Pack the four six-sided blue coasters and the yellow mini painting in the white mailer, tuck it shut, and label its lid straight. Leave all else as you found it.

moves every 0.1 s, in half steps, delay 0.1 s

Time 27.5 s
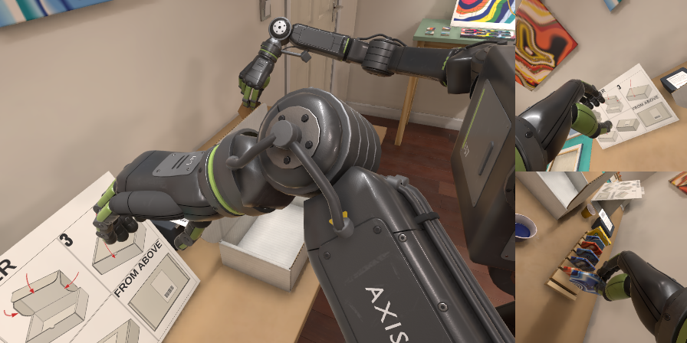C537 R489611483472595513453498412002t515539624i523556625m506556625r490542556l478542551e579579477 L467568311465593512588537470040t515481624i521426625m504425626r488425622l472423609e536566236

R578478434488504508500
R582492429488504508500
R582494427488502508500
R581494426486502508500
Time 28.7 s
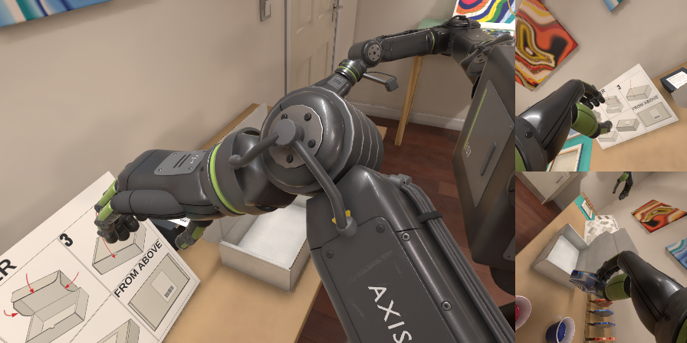C537 R528607430454588492447465423002t515539624i523556625m506556625r490543556l478542551e630570484 L468568311464593512588538470040t515481624i521426625m504425626r488425622l472423609e535566236

R465524404482506512500
R457524408482504512500
R453524411482504512500
R453524413485506511500
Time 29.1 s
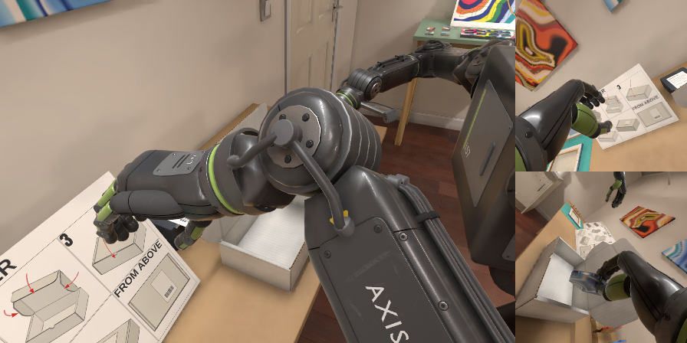C537 R519613409446582482448450430002t515539624i523556625m506556625r490543556l478542551e617585484 L467568311465593512588537470040t515481624i521426625m504425626r488425622l472423609e535566236

R451526412485508511500
R450526414485508511500
R452526419485508511500
R463522436487506510500
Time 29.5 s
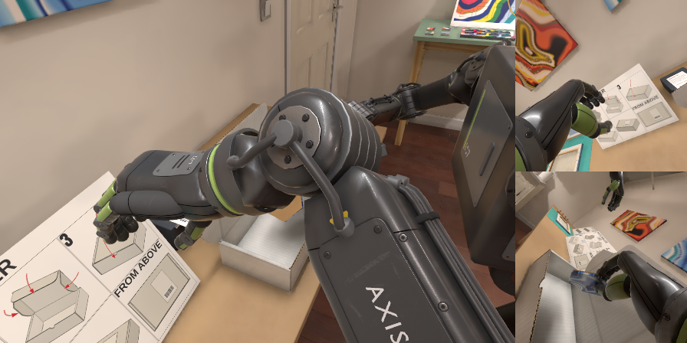C537 R508618389438575475450438439002t515539624i523556625m506556625r490543556l478542551e602611471 L467568311465593512588537470040t515481624i521426625m504425626r488425622l472423609e535566236

R475516456491504507500
R487508478
hold
R501500503
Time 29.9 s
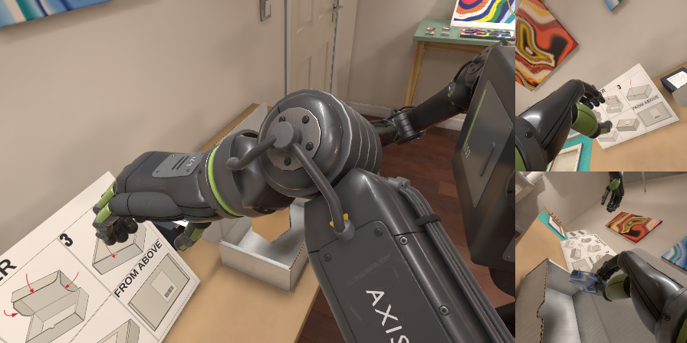C537 R502621380435571472451433444002t515539624i523556625m506556625r490543556l478542551e597624459 L467568311465593512588537470040t515481624i521426625m504425626r488425622l472423609e535566236

hold
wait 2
R503498503
hold
hold
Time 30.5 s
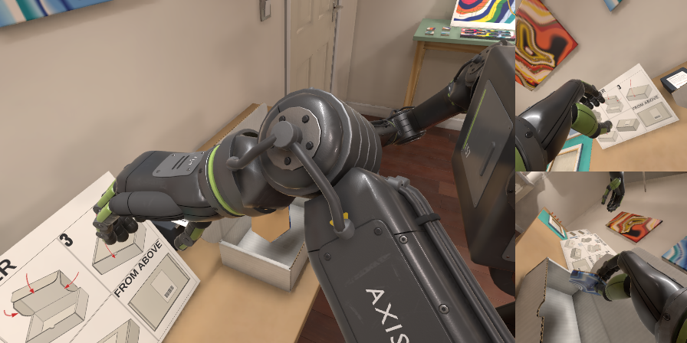C537 R502621380435571472451433444002t515539624i523556625m506556625r490543556l478542551e597624459 L467568311465593512588537470040t515481624i521426625m504425626r488425622l472423609e535566236

hold
R498526499
R494554498
R497562497
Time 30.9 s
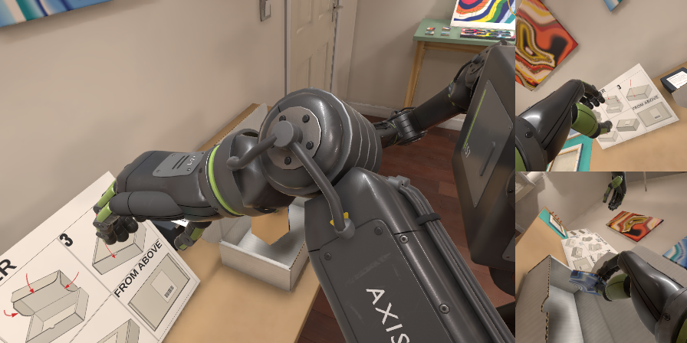C537 R502626380435571472451433444002t515539624i523556625m506556625r490543556l478542551e598624458 L467568311465593512588537470040t515481624i521426625m504425626r488425622l472423609e535566236

R499556497
R500544500
R500530500t501516494i499491497m500491496
R502516501t500505498i500497499m500497499
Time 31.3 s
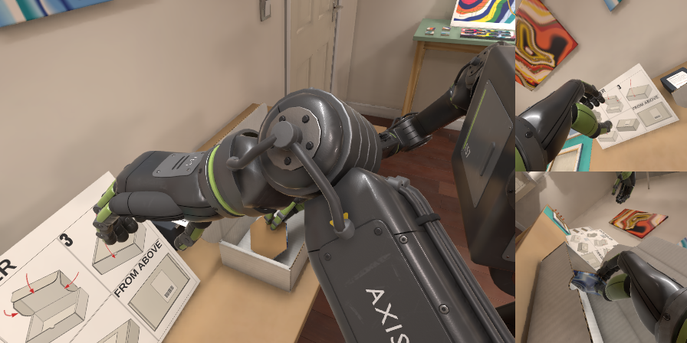C537 R501637379435571472451433444002t515539624i523556625m506556625r490543556l478542551e601627455 L467568311465593512588537470040t515481624i521426625m504425626r488425622l472423609e535566236

Rt500499500i500501500m500501500
Rt500497500i500504500m499503500
Rt500496500i500505500m500505500
Rt500494500i500506500m500505500r500498503l501498503
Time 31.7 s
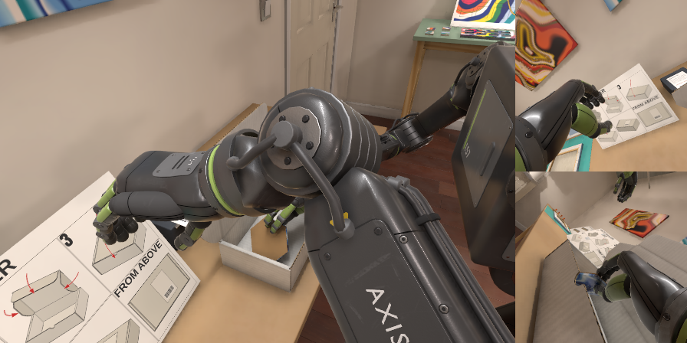C537 R501638379435571472451433444007t515536624i524558625m506558625r490543556l478542551e601628455 L467568311465593512588537470040t515481624i521426625m504425626r488425622l472423609e535566236

Rt500496500i500503500m500503500r500497504l501497504
Rm500501500r500499505l500499503
Rt500495500i500505500m500505500r500500503l501498503
R505506504503500497500t500488500i500512500m500512500r500500502l501498503
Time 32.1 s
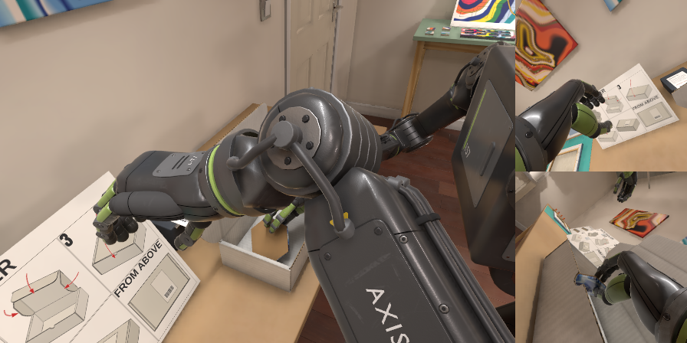C537 R501638379435571472451433444016t515531624i524562625m506562625r490541561l478540554e601628455 L467568311465593512588537470040t515481624i521426625m504425626r488425622l472423609e535566236

R509514506509500495500r500500502l501498503
R510516508509500493500t501492500r500500502l500500502
R511516511507500492500t501496500r500500502
R513514511507500492500r500500502l500501501
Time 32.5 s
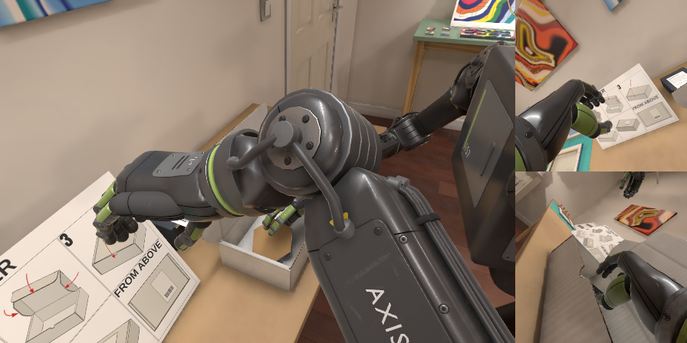C537 R502642381438575476448438441040t515519625i524574625m506574625r490541563l479538558e601627456 L467568311465593512588537470040t515481624i521426625m504425626r488425622l472423609e535566236

R514512514507500494500r500500502l500500501
R515510517506500496500t500500499l500500501
R515510517506500496500t500501499
R514510514506500496500
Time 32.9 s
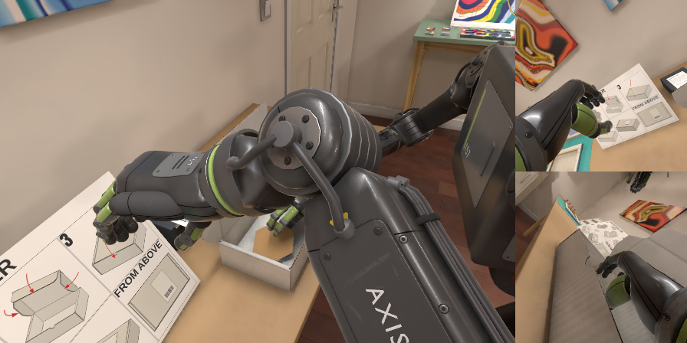C537 R505645384441579480446444438042t515517624i524574625m506574625r490541565l478538559e602625459 L467568311465593512588537470040t515481624i521426625m504425626r488425622l472423609e535566236

R514508514504500495500t500502500
R510504508
hold
hold
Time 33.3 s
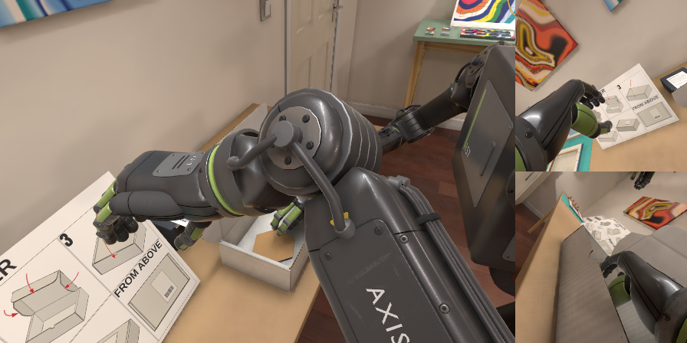C537 R507647386444581482444447436040t516519624i524574625m506574625r490541565l478539559e604623461 L467568311465593512588537470040t515481624i521426625m504425626r488425622l472423609e535566236

R505472504
R506440507
R507414509
R510402513t499505500i500494500m501495500
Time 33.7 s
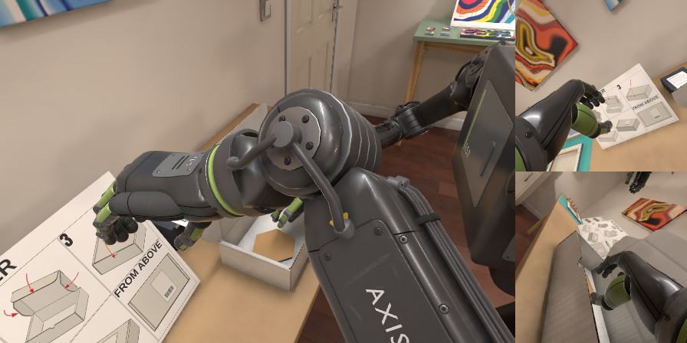C537 R508639387444581482444447436040t516519624i524574625m506574625r490541565l478539559e603621462 L467568311465593512588537470040t515481624i521426625m504425626r488425622l472423609e535566236

R519402527503498499500t499510500i500490500
R528412543506496496500i500495500m500495500
R537436564509496493500t500503500i500495500m500494500
R545458582512494492500i499500500m500498500
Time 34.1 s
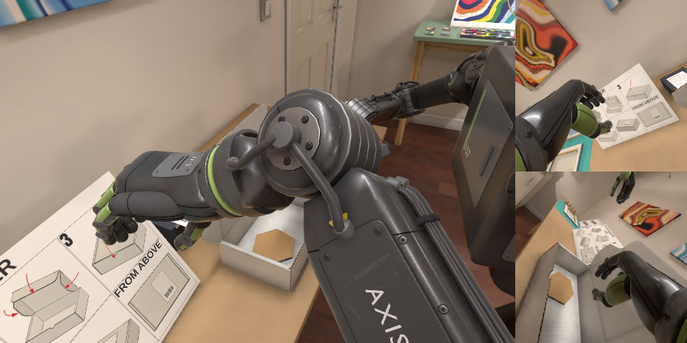C537 R512619394446582484444450434025t515528624i524567625m506569625r490541565l478539559e601610471 L467568311465593512588537470040t515481624i521426625m504425626r488425622l472423609e535566236

R548472590512492492500t501504499i499496499m500497499l501501500
R550478593512494492500t500502500i500499500m500498500
R548482592514494491500t501506499i500496500m500495499
R545482593514494491500t501513496i499493498m499492497r500500497l500500498
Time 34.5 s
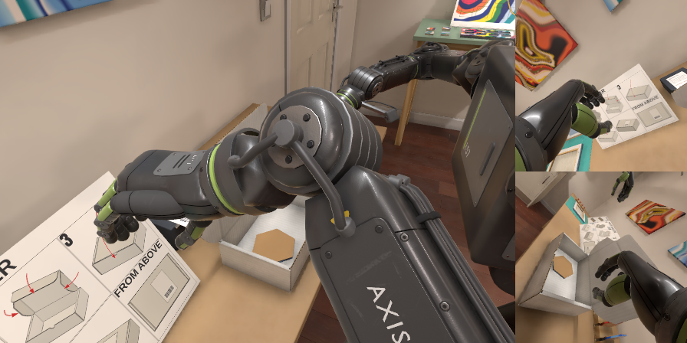C537 R523613414451587490444460427019t515530624i523564625m506565625r490541565l479539559e616586483 L468568311464593512588538470040t515481624i521426625m504425626r488425622l472423609e535566236

R535482596514494491500t500502500i500499500m500498500r500499500l500499500
R523484599515492489500t499495502i501503501m500503501l500500501
R502484600515492489500r500500502
R479484597515492489500
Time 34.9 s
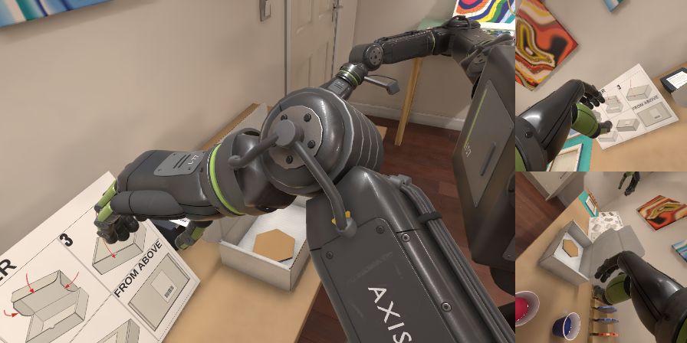C537 R529610436458591498446473420015t515532624i524563625m506562625r490540565l479539559e630570484 L468568311464593512588538470040t515481624i521426625m504425626r488425622l472423609e535566236

R454488589515492489500i500501500
R436492580513494490500
R422496566512496492500
R413496558512496492500
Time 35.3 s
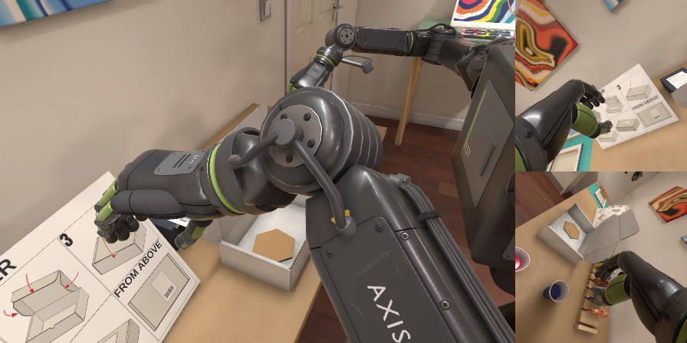C537 R519608455465594504449485415020t515530625i524564625m506564625r490540566l479539560e621576485 L467568311464593512588537470040t515481624i521426625m504425626r488425622l472423609e535566236

R409496552512496492500
R407498550511498494500
R408500548513498494500e390496474
R408506541510496495500e391488466
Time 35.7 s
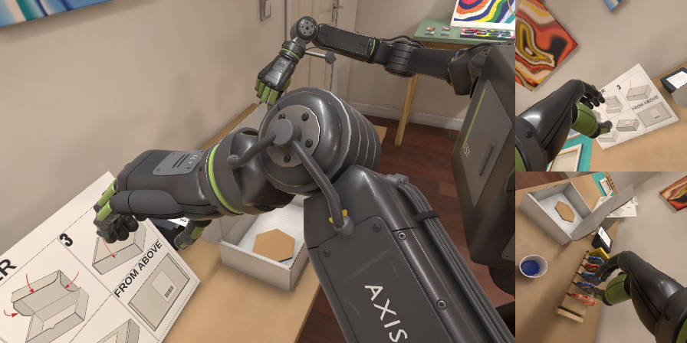C537 R499608467470595510452494413020t515530625i524564625m506564625r490540566l479539560e596583482 L467568311465593512588537470040t515481624i521426625m504425626r488425622l472423609e535566236

R411522514508498497500e400490460
R419540487507500498500
R438540478
R460530476
